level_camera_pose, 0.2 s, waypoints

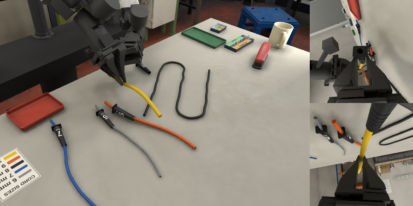R -67 406 571, 60 67 -45, 74 -25 62, 9. L -129 430 678, -28 27 -92, 29 94 19, 18. Camera 497, 4 64 76, 100 -6 0
R483602393560567455574475562009 L468607419472527408529594519018

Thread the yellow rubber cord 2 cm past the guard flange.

R480603398559566453576475560000 L468608419472527408529594518008
